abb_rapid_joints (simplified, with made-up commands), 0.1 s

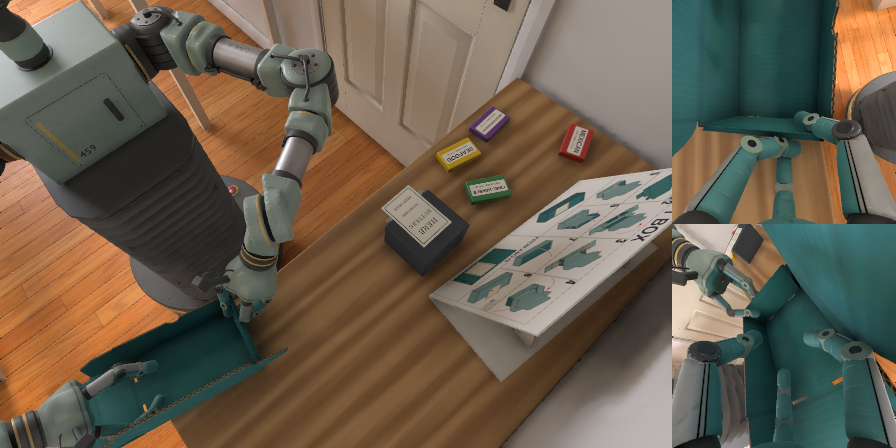R joints 78 49 -66 79 -78 84 -96, 575 -181 93, 9 83 -55, 15 -56 -82, 55, tips 0 -36 146, 30 17 147, -31 18 147. L joints 95 27 -92 85 -88 66 -125, 573 -8 49, 10 -59 -80, -95 -30 10, 21, tips 0 22 147, -19 2 128, -12 -7 147. Torso joints 203. Base. Camera 855 58 804, -37 23 -90, 65 76 -7
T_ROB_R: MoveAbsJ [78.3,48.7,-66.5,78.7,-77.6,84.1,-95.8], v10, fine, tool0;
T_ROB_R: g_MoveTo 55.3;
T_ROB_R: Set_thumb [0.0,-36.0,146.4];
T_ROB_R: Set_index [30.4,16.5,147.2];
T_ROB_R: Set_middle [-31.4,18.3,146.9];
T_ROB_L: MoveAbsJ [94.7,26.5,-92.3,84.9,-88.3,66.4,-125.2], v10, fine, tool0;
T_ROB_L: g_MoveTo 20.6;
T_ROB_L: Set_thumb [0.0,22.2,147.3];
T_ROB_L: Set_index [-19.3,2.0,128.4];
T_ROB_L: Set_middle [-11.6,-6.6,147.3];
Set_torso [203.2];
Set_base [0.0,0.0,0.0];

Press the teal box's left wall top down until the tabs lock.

T_ROB_R: MoveAbsJ [78.3,48.9,-66.2,78.9,-77.3,84.1,-95.8], v60, fine, tool0;
T_ROB_R: g_MoveTo 58.9;
T_ROB_R: Set_thumb [0.0,-35.4,147.0];
T_ROB_R: Set_index [32.9,21.8,146.2];
T_ROB_R: Set_middle [-31.5,17.7,146.9];
T_ROB_L: MoveAbsJ [94.2,27.1,-91.4,85.8,-88.0,65.6,-126.8], v50, fine, tool0;
T_ROB_L: g_MoveTo 4.6;
T_ROB_L: Set_thumb [0.0,13.5,144.6];
T_ROB_L: Set_index [4.3,-2.5,143.5];
T_ROB_L: Set_middle [-0.6,-0.3,142.4];
Set_base [0.4,0.1,0.1];
